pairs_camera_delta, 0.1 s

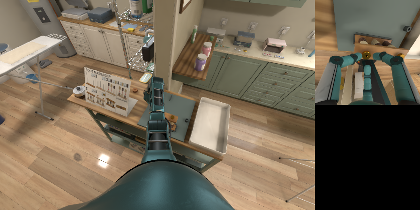R -21 22 869, 16 70 69, 73 39 -56, 32, tips 0 -25 152, 21 12 152, -21 12 152. Base. Camera 888, 0 -61 -79

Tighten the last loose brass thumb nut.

position x=+0 y=-3 z=+3 rotation rx=-0.5 ry=-18.3 rz=-23.8 grip=+3 thumb thumb_x=+0 thumb_y=-1 thumb_z=+0 index index_x=+1 index_y=+1 index_z=+0 middle middle_x=-1 middle_y=+1 middle_z=+0 | base forward=+0 left=+0 turn_left=+0.0
